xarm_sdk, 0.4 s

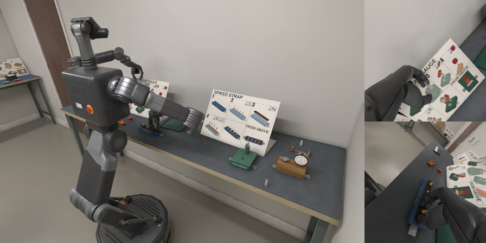R 297 -60 41, 1 0 -100, 7 100 0, 23, tips 15 28 125, 24 65 126, 7 66 126, -10 41 65, -22 39 59. L 482 248 303, 0 0 -100, -97 26 0, 25, tips 15 -27 124, 24 -67 126, 6 -66 125, -10 -40 66, -21 -39 60. Base. Camera -546 -960 699, 70 55 -45, 59 -80 -7
right.set_servo_cartesian([297.0, -59.5, 41.3, -180.0, 0.5, 175.9])
right.set_gripper_position(201)
right.move_thumb(14.8, 27.9, 124.7)
right.move_index(24.3, 65.4, 125.8)
right.move_middle(6.7, 65.8, 125.5)
right.move_ring(-9.8, 41.1, 65.4)
right.move_little(-21.6, 38.9, 59.0)
left.set_servo_cartesian([481.5, 248.0, 302.7, -179.8, 0.1, -105.1])
left.set_gripper_position(217)
left.move_thumb(14.8, -26.9, 124.4)
left.move_index(23.6, -66.5, 125.7)
left.move_middle(6.3, -66.2, 125.3)
left.move_ring(-9.6, -40.0, 65.6)
left.move_little(-21.3, -39.0, 59.8)
base.move(0.0, 0.0, 0.0)

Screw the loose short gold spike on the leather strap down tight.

right.set_servo_cartesian([299.3, -60.1, 42.1, -180.2, 0.3, 226.2])
right.move_thumb(14.8, 28.0, 124.7)
right.move_middle(6.9, 66.3, 124.9)
right.move_ring(-9.8, 40.3, 65.6)
right.move_little(-21.4, 39.0, 59.1)
left.set_servo_cartesian([482.1, 248.1, 302.4, -179.8, 0.0, -105.1])
left.set_gripper_position(213)
left.move_thumb(14.6, -26.9, 124.3)
left.move_index(23.6, -66.6, 125.7)
left.move_middle(6.3, -66.3, 125.3)
left.move_ring(-9.6, -40.0, 65.7)
left.move_little(-21.1, -39.1, 59.9)
